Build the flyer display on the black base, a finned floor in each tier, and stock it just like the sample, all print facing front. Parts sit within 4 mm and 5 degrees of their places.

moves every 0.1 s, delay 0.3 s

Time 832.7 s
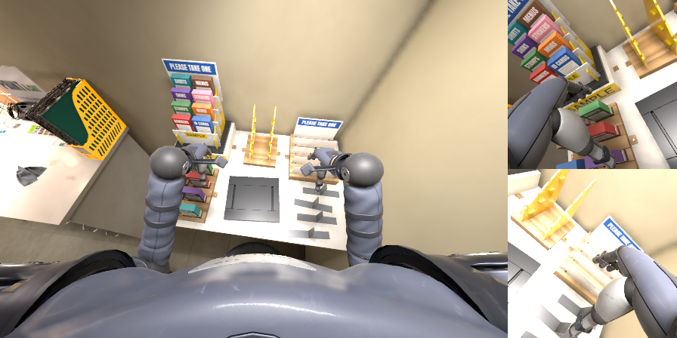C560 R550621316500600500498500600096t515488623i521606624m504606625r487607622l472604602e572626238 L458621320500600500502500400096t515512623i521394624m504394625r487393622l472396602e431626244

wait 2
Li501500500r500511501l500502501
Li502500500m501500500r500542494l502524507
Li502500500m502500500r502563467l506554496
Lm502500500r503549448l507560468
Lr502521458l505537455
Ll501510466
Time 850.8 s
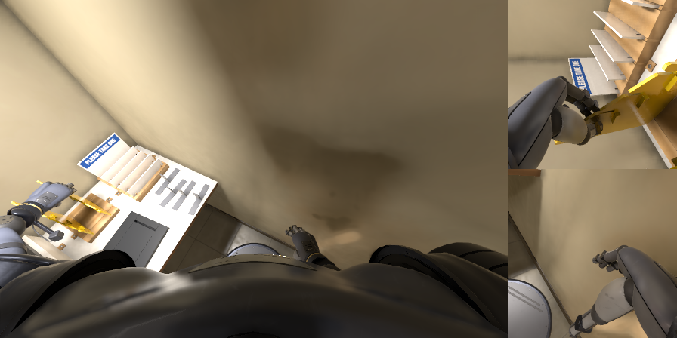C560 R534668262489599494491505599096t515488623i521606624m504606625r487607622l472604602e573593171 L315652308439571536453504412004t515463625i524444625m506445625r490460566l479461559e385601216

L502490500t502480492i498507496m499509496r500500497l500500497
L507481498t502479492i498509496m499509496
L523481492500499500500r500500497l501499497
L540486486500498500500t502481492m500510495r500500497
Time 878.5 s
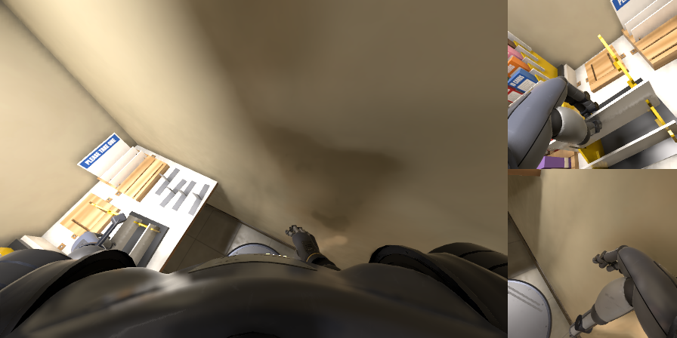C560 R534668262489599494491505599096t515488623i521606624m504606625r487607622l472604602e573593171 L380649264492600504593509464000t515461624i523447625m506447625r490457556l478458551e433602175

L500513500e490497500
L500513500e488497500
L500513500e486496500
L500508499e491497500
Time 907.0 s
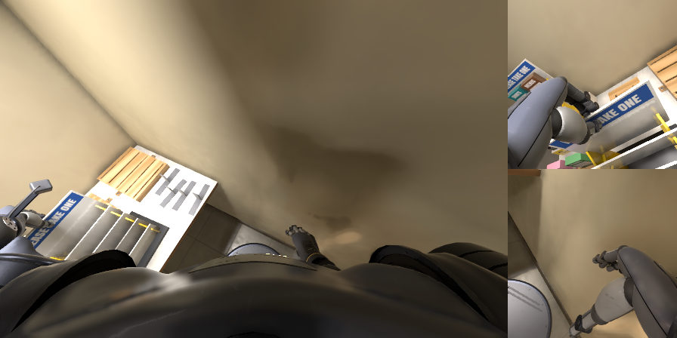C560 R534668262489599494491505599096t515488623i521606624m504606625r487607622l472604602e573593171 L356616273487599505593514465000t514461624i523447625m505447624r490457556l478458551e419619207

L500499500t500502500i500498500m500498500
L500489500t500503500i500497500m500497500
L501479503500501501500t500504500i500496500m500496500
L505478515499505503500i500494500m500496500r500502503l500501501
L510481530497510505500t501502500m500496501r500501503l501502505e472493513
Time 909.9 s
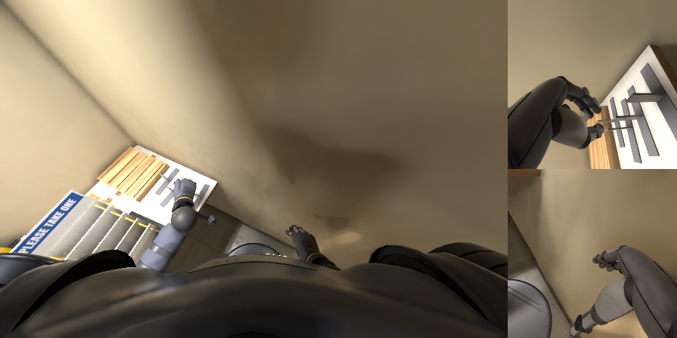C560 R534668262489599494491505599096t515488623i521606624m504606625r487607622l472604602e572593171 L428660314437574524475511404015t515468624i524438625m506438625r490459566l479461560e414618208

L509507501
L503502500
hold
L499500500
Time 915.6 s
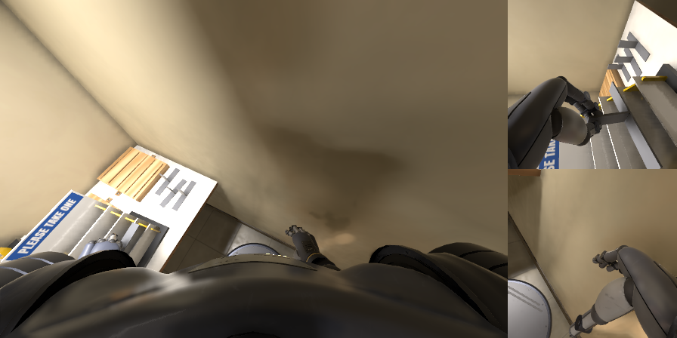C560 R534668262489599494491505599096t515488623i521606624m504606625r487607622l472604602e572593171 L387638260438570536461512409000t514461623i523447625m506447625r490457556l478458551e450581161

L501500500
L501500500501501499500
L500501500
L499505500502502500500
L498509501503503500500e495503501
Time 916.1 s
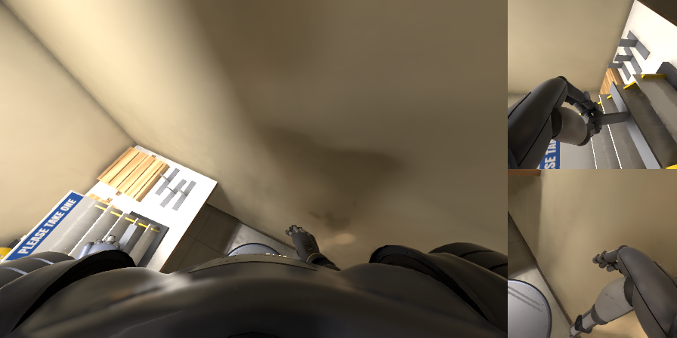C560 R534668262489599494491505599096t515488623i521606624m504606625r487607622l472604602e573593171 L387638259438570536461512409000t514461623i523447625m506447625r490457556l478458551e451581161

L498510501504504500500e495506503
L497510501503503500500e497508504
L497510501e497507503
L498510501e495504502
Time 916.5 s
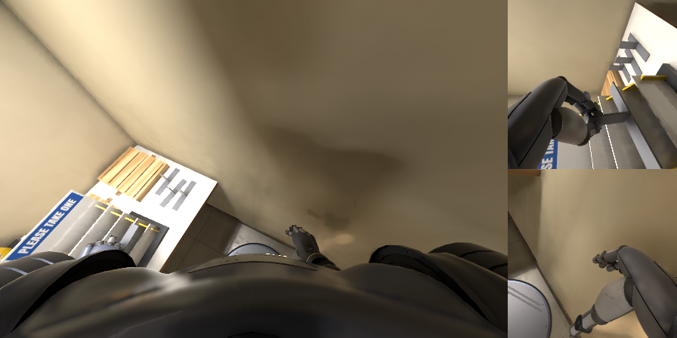C560 R534668262489599494491505599096t515488623i521606624m504606625r487607622l472604602e573593171 L387640260440569540458515410000t514461623i523447625m506447625r490457556l478458551e449582161

L499509500e495502501
L499508500e495501501
L499508500e495501501
L500508500e495501500
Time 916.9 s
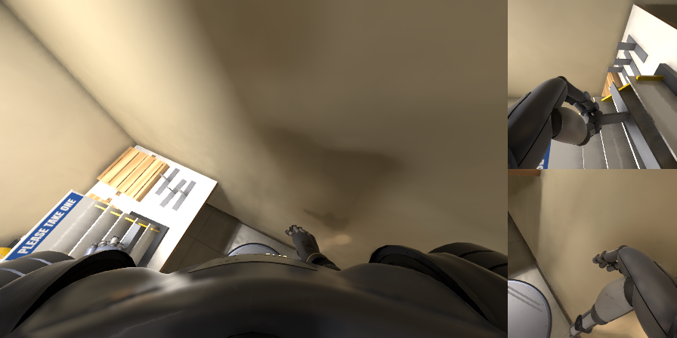C560 R534668262489599494491505599096t515488623i521606624m504606625r487607622l472604602e573593171 L386644260441568543456518412000t514461623i523447625m506447625r490457556l478458551e447584162

L500509500499500500500e492500499
L501510501498500501500e488498499
L501511502497500501500e488498499
L501512502496500501500
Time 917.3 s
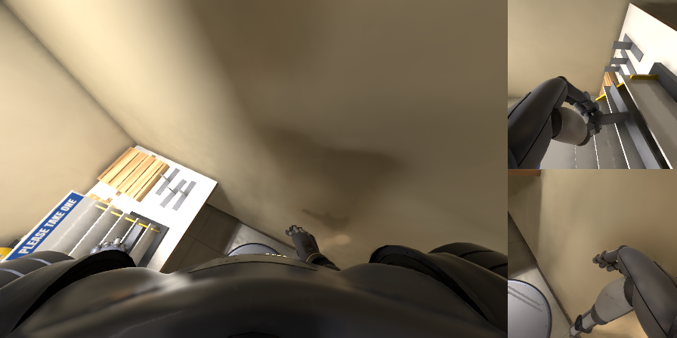C560 R534668262489599494491505599096t515488623i521606624m504606625r487607622l472604602e573593171 L385648260441568543456518412000t514461623i523447625m506447625r490457556l478458551e445585162

L501515503496500501500
L501517502497500501500
L501516501498500501500
L502514501
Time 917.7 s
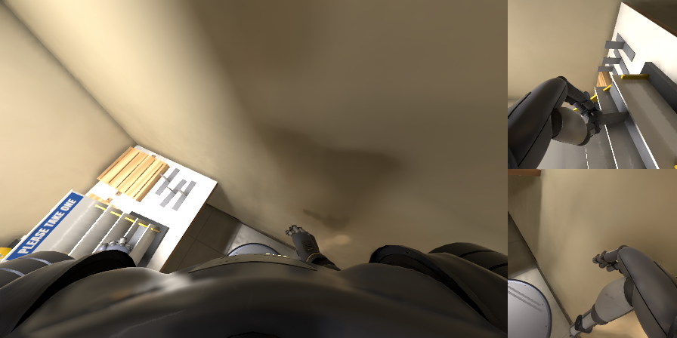C560 R534668262489599494491505599096t515488623i521606624m504606625r487607622l472604602e573593171 L386653261440569540456513411000t514461623i523447625m506447625r490457556l478458551e440585162

L501512500
L501509500
hold
L500501500
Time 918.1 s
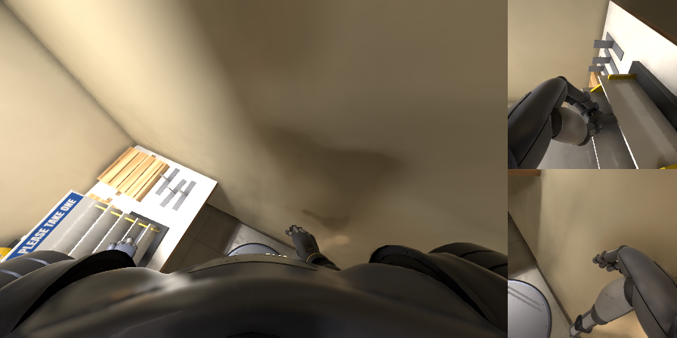C560 R534668262489599494491505599096t515488623i521606624m504606625r487607622l472604602e573593171 L386660261439569538456510411000t514461623i523447625m506447625r490457556l478458551e440588164

hold
hold
L500501500t500493498i499504498m500504498
L500502500t500498500i500501500m500501500
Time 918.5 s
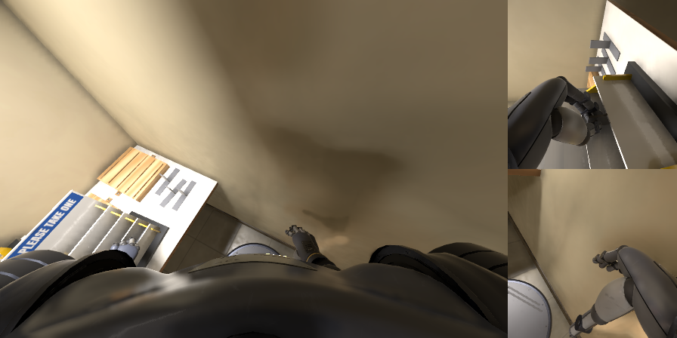C560 R534668262489599494491505599096t515488623i521606624m504606625r487607622l472604602e573593171 L386662261439569538456510411000t514461623i523447625m506447625r490457556l478458551e442590166

L500501500t500501500i500499500m500499500
L500499499t501502500i500497500m500497500
L504490498t501503500i500496500m500496500
L508481498t500504500i500496500m500496500e490479488
L511478506499502498500t500502500i500495500m500495500r500502502l500501502e474474487
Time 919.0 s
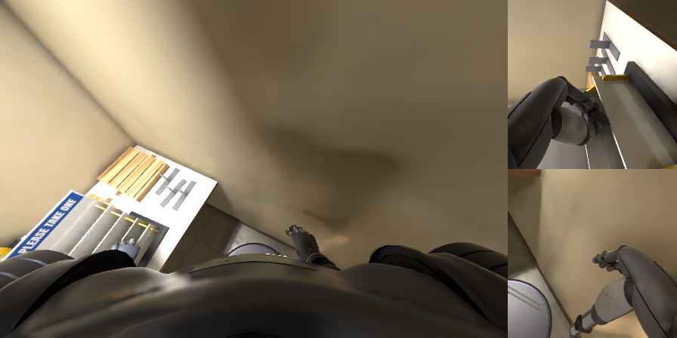C560 R534668262489599494491505599096t515488623i521606624m504606625r487607622l472604602e572593171 L386662261439569538456510411002t513463624i523446625m506446626r490457556l478458551e442591166

L513480517499505497500t501501500r500503504l500501503e473486495
L514490527500505497500t501501500r500502507l501502506e492510506
L514500532500503498500i501499500m500499500l500500504
L515505535499502498500t500501501r500501503l500500502
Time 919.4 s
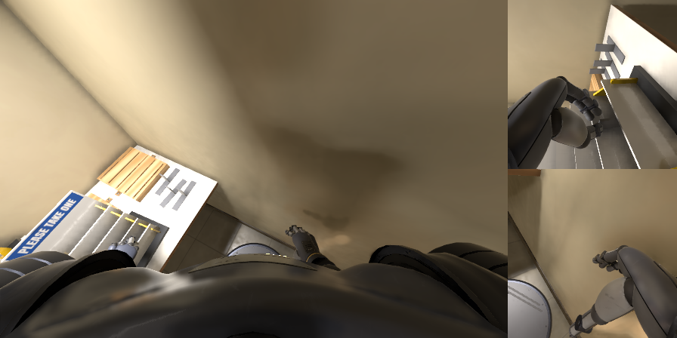C560 R534668262489599494491505599096t515488623i521606624m504606625r487607622l472604602e572593171 L389656262440570538455510411010t514466624i523441625m506441625r490457556l478459551e436583162

L519507541499503498500r500500502l500500502
L522509546499503498500r500500502e516542536
L523511548498501499500r500500502e509537537
L522512549r500500502l501500501e506533537
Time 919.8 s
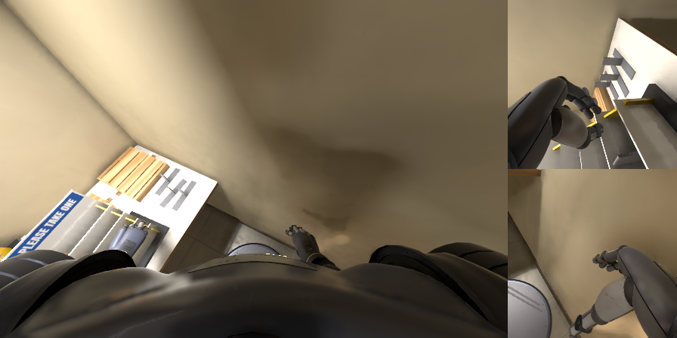C560 R534668262489599494491505599096t515488623i521606624m504606625r487607622l472604602e573593171 L396655275445573541450511414013t515467624i524439625m506439625r490460563l478460556e439593168

L523513549499500502500l501500501e508530539
L524514547499499503500t501502500i500498500m500498500e512527541
L524514545499497503500l500501501e515523541
L522515541499496503500m500499500e516518539
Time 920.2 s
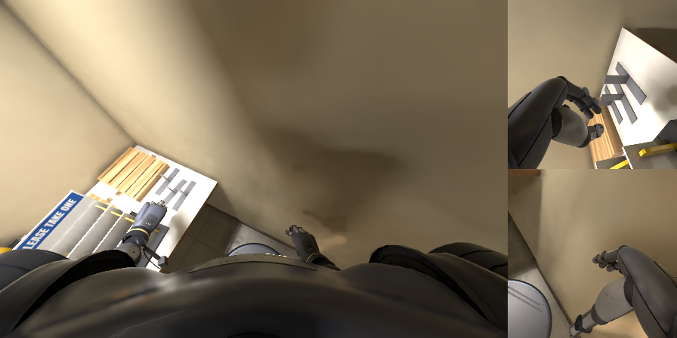C560 R534668262489599494491505599096t515488623i521606624m504606625r487607622l472604602e573593171 L405659295447574541449510415014t514467625i524439625m506439625r490460566l478460558e444610184

L518514532499496504500e518512532
L512512521499496504500e518507523
L506507510e511503512
L502502502
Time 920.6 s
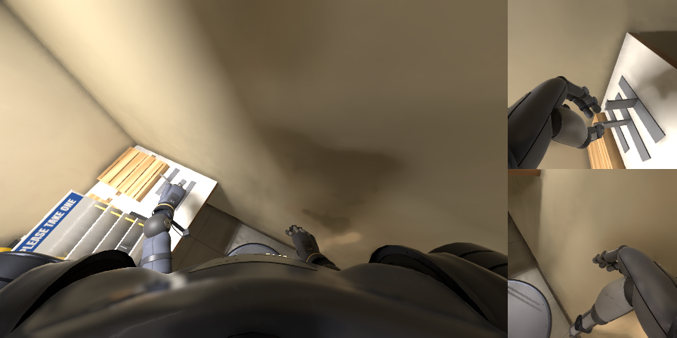C560 R534668262489599494491505599096t515488623i521606624m504606625r487607622l472604602e572593171 L415666315442572537452506413017t515469625i524437625m506437625r490460566l478461559e450620201

hold
hold
L496508501e491502500
L493515504e483503502
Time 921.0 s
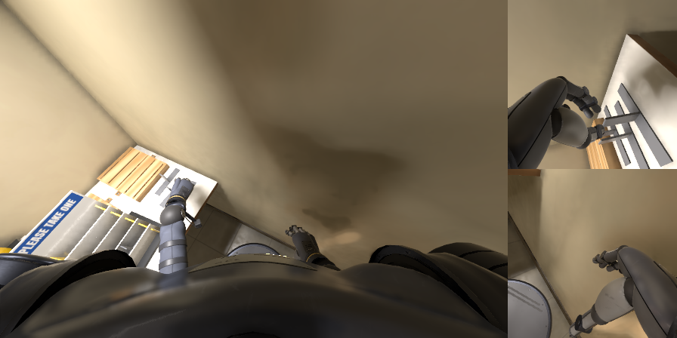C560 R534668262489599494491505599096t515488623i521606624m504606625r487607622l472604602e572593171 L418669321438571535455504411017t515469625i524437625m506437625r490460566l478461560e456622208

L493518504e480503503
L494516504e483503503
L496509502e490502502
Le496500500
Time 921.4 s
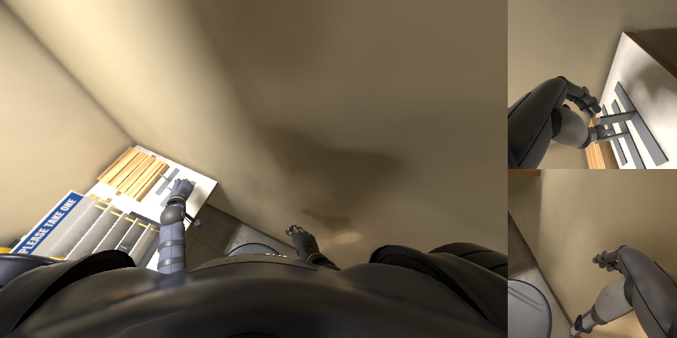C560 R534668262489599494491505599096t515488623i521606624m504606625r487607622l472604602e572593171 L417672321438571535455504411017t515469625i524437625m506437625r490460566l478461560e452623208

L500500500
hold
L500500500t500495500i500503500m500504500
Lt500494500i500504500m500505500
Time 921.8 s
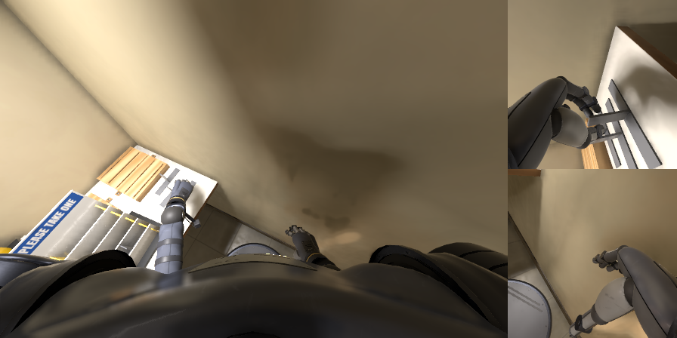C560 R534668262489599494491505599096t515488623i521606624m504606625r487607622l472604602e573593171 L415676322438571535454504411017t515469625i524437625m506437625r490460566l478461560e448624209

L500501500t500494500i500504500m500505500e497500499
Lt500494500i500505500m500505500e494500498
L500500500t500495500i500505500m500505500
L500499500t500494500i500505500m500505500
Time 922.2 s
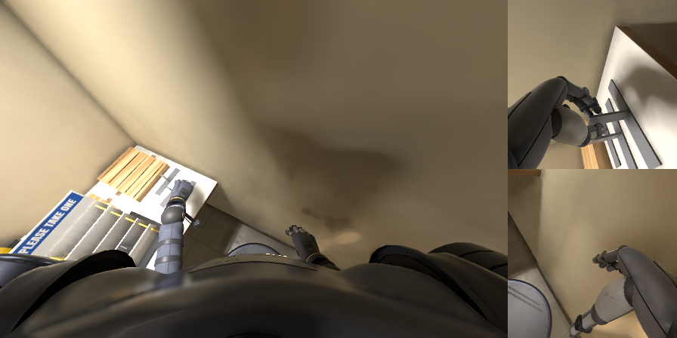C560 R534668262489599494491505599096t515488623i521606624m504606625r487607622l472604602e573593171 L415677322438571535454504411011t515466625i524439625m506440625r490460566l478461560e447624209

Lt500498499i500505500m500501499
Lt500494498i499501499m500502498
L499498499t500488496i498503498m500505497r500500498l501499498
L498490497t501483494i498505497m499507497r500500497
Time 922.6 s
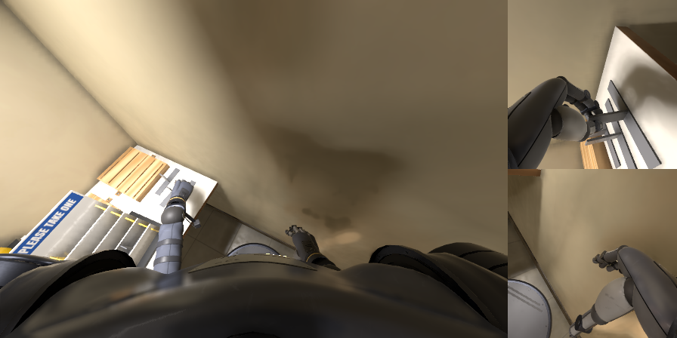C560 R534668262489599494491505599096t515488623i521606624m504606625r487607622l472604602e573593171 L415677322438571535454504411002t515461625i524444626m506445626r490460566l478461560e446624209

L495480495i499507498m499508497r500500497l501499497e490497490
L490469489501500500500i499508497r500500497e475493482
L485462483501499500500m500508496r500500497l500500498e467489477
L483458481i498507497r500500497l500500498
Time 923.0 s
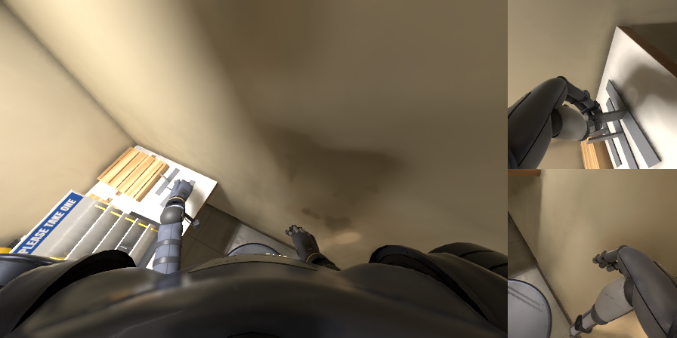C560 R534668262489599494491505599096t515488623i521606624m504606625r487607622l472604602e573593171 L415675322438571535454504411000t515459625i523444625m506445625r490460565l479460558e445623208

L482456480501499499500
L482455480r500499497l500499498
L482456480501499500500
L481458479501499500500r500499497l500499498
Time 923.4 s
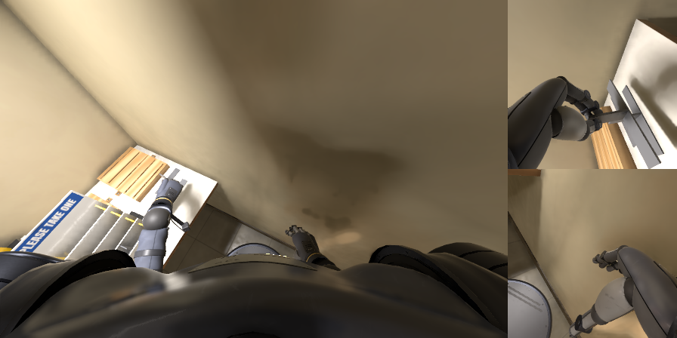C560 R534668262489599494491505599096t515488623i521606624m504606625r487607622l472604602e573593171 L409659316438570535455505411000t515459625i524445625m507446626r490460561l479460555e434619199

L478460477501499500500
L475465473501499500500
L472473469501499500500r500499499l500499499
L471483464502498499500
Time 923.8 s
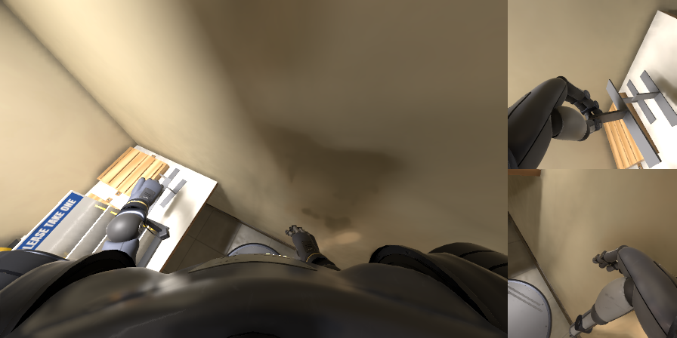C560 R534668262489599494491505599096t515488623i521606624m504606625r487607622l472604602e573593171 L401640306439570535456507410000t515459625i524445625m507446625r490459558l478459553e423611190

L471491461
L477496462501499500500r500499499
L484499466501499500500e513466474
L488501467e535486479
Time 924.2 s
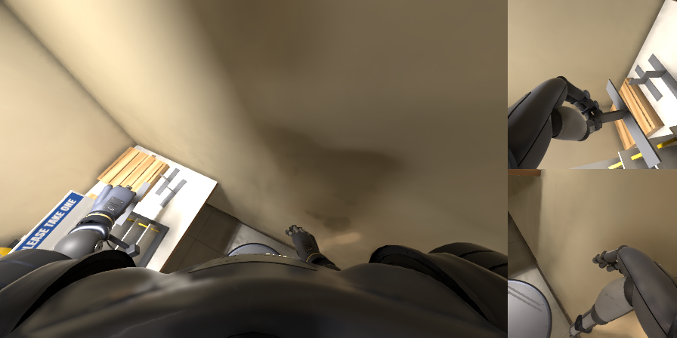C560 R534668262489599494491505599096t515488623i521606624m504606625r487607622l472604602e573593171 L390628293439571536458509410000t515459625i524445625m507446625r490458557l478458551e414595176

L490503466501498500500e552500484
L493504464e557505489
L495505468501499500500e548504494
L496505475501500500500e535503498
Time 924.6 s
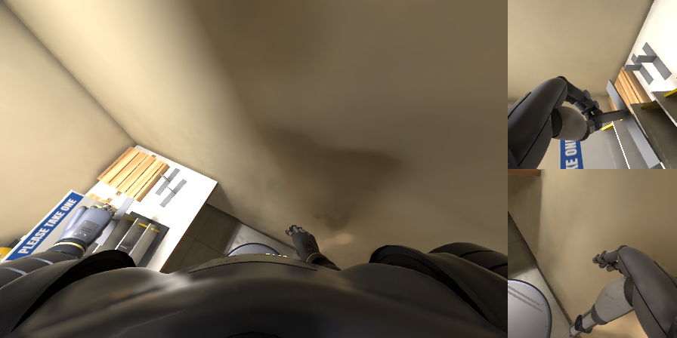C560 R534668262489599494491505599096t515488623i521606624m504606625r487607622l472604602e573593171 L382627278439570536459511410000t515459625i524445625m507446625r490457556l478458551e419580164

L497503485501500500500e521502500
Le509501500
L500501499
hold
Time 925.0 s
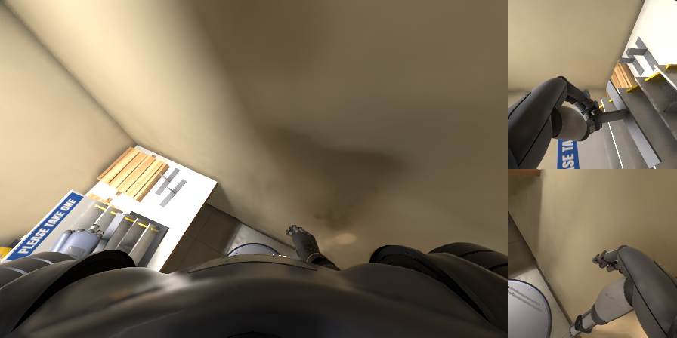C560 R534668262489599494491505599096t515488623i521606624m504606625r487607622l472604602e572593172 L379629264438570536461512409000t515459625i524445625m507446625r490457556l478458551e439581161

hold
L499503501499501500500
L496510502497502500500
L495514502
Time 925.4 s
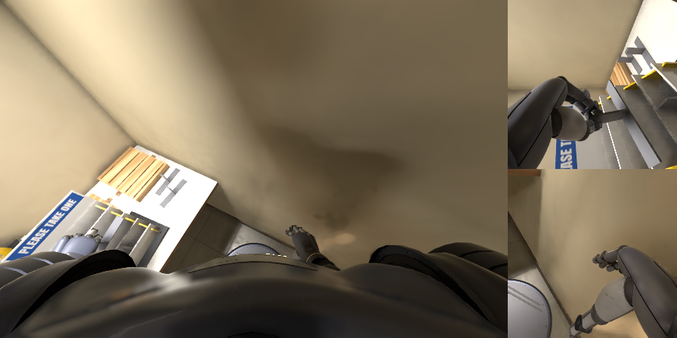C560 R534668262489599494491505599096t515488623i521606624m504606625r487607622l472604602e573593171 L379630262438570536461513409000t515459625i524445625m507446625r490457556l478458551e441581160

L496513502499501499500
L497511501
L499509500
L500509499
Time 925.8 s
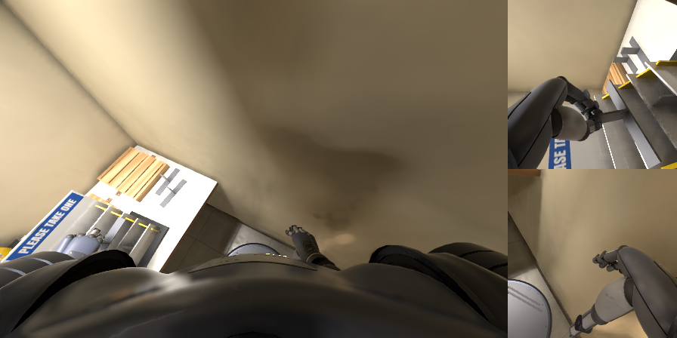C560 R534668262489599494491505599096t515488623i521606624m504606625r487607622l472604602e573593171 L378633263439571536459510409000t515459625i524445625m507446625r490457556l478458551e439583161

L499508500
L499508500499500501500
L500509501498500501500
L501511502497500501500
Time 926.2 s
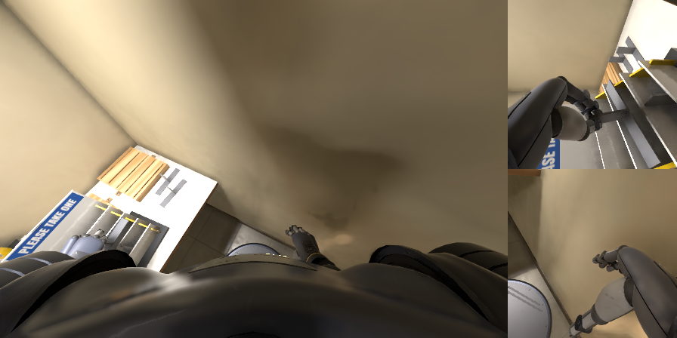C560 R534668262489599494491505599096t515488623i521606624m504606625r487607622l472604602e573593171 L377638263440571536459511410000t515459625i524445625m507446625r490457556l478458551e437584162

L501511502497500501500
L501513502497500501500
L502516502496500501500
L502517502497500501500
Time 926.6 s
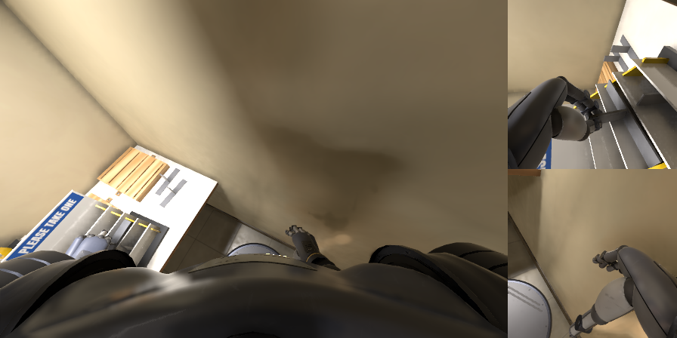C560 R534668262489599494491505599096t515488623i521606624m504606625r487607622l472604602e573593171 L377642263439571534458508409000t515459625i524445625m507446625r490457556l478458551e437586163

L501516501498500501500
L501514500
L500512500e502507504
L500508500e502506504
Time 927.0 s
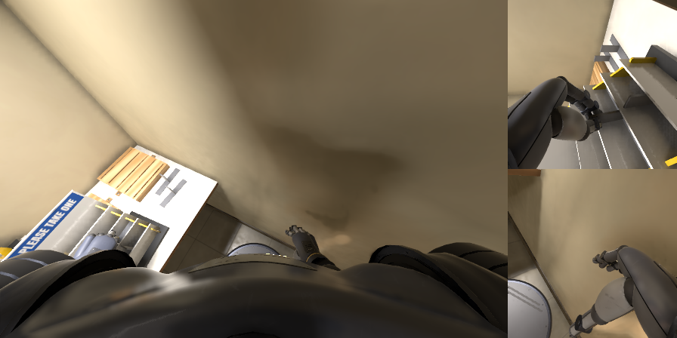C560 R534668262489599494491505599096t515488623i521606624m504606625r487607622l472604602e573593171 L377649264438572531458503409000t515459625i524445625m507446625r490457556l478458551e438591166

Le501502501
hold
L500501500
Lt502485495i499506498m499507497
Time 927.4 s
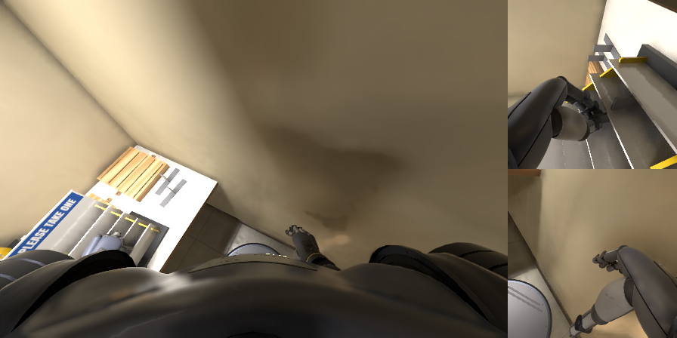C560 R534668262489599494491505599096t515488623i521606624m504606625r487607622l472604602e573593171 L377653264437572530458502409000t515459625i523445625m507446625r490457556l478458551e438593167

Lt501493498i500503499m499503499
L500502500t500501500i500499500m501500500
Lt500502500i500498500m500498500
L500501500t500502500i500497500m500497500
L502493499t500503500i500496500m500496500
